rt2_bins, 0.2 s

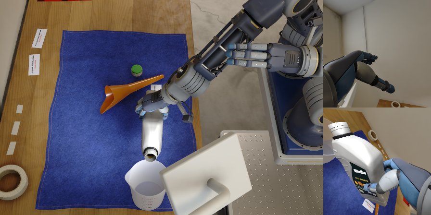R 690 124 224, -6 -11 -99, 100 -1 -6, 53, tips 15 9 105, 17 76 107, 4 75 105, -10 75 102. L 525 217 631, 83 -40 -39, -56 -53 -64, 81, tips 13 11 103, 18 -88 105, 4 -90 105, -11 -90 102. Camera 732 769 1250, -5 -55 -83, -100 2 5

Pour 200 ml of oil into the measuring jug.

0 129 128 129 125 128 128 133 128 128 128 128 128 128 128 128 128 128 128 128 128 128 128 128 128 128 0 128 128 128 128 128 128 128 128 128 128 128 128
